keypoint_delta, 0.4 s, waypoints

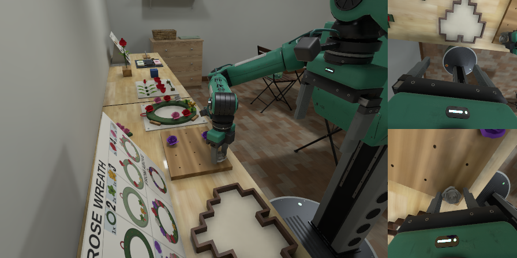R 97 479 617, 0 100 0, 63 0 77, 54. L 237 194 338, 0 100 0, -22 0 98, 110. Camera 520, 0 51 86, 100 -1 0

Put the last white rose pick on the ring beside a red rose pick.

R500502500512500514488500484 L500500500
